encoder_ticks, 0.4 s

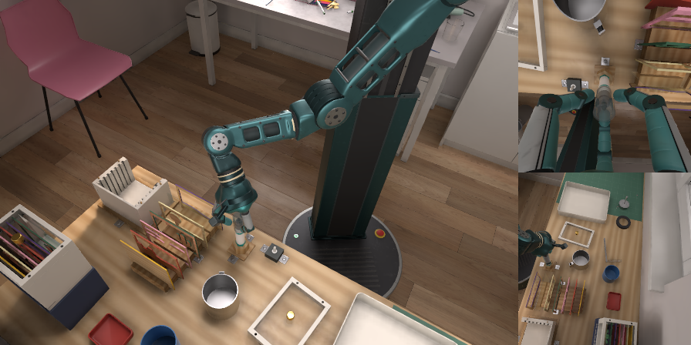R joints 74 34 57 39 -99 80, 275 -424 145, -1 1 -100, -87 -50 0, 33, tips 0 -26 151, 21 12 152, -20 12 151. Torso joints 821. Base. Camera 815 -384 959, -65 2 -76, 3 100 0
2885,2430,2694,2491,919,2958,33,0,-26,151,21,12,152,-20,12,151,821,0,0,2048

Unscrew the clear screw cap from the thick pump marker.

2872,2296,2923,2426,1176,3440,37,0,-26,152,23,13,152,-23,13,152,821,0,0,2048
